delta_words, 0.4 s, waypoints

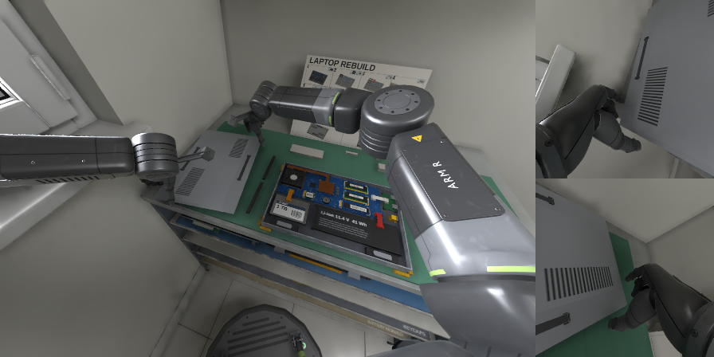R -37 412 586, 17 98 13, -54 -2 84, 58, tips 15 -3 124, 15 96 125, 6 44 75, -10 40 66, -21 39 59. L -279 412 318, -20 97 -11, 55 2 -84, 57, tips 15 3 124, 15 -96 125, 6 -43 74, -10 -40 66, -22 -39 60. Base. Head -11 41. Camera 457, 2 75 67, 100 -2 0

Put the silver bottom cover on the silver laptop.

R left 1 down 15 tipaway 0 close 1t500500500i500500500m500500500r500500500l500500500 L left 11 down 15 away 3 open 1t500500500i500500500m500500500r500500500l500500500 B500500500
